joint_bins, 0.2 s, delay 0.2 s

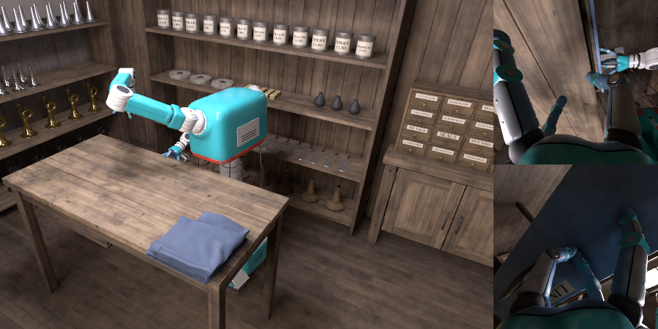R joints 45 9 -68 82 85 -29 -50, 327 193 704, -11 92 -39, -5 38 92, 0, tips 0 -7 123, 78 0 121, 0 -1 119, -77 0 121. L joints 116 82 -92 109 -63 91 -4, 418 309 1019, -1 0 -100, 60 -80 0, 45, tips 0 29 123, 96 0 108, 0 -30 123, -96 0 108. Torso joints 337. Base. Camera -1118 1396 1774, 50 -70 -50, -80 -60 3

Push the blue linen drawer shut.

128 128 128 128 128 128 128 0 128 111 142 125 128 129 128 150 149 132 128 129 128 128 128 128 128 128 128 92 128 128 128 128 128 128 128 128 128 128 128 128 128 128 128 128
